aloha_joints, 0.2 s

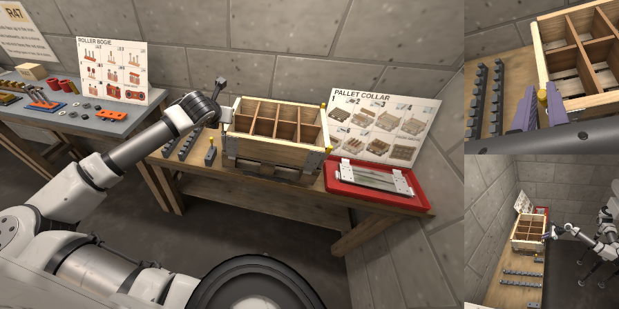R joints -94 90 77 125 115 57 -41, 746 211 1045, 80 3 -59, 3 -100 -1, 14. Torso joints 618. Base. Camera 246 23 1410, 66 20 -73, 29 -96 0
[-1.643, 1.577, 1.344, 2.187, 2.002, 0.990, -0.708, 0.13, 0.618, 0.000, 0.000, 0.000]

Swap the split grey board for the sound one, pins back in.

[-1.649, 1.538, 1.392, 2.201, 2.064, 0.973, -0.718, 0.00, 0.618, 0.000, 0.000, 0.000]
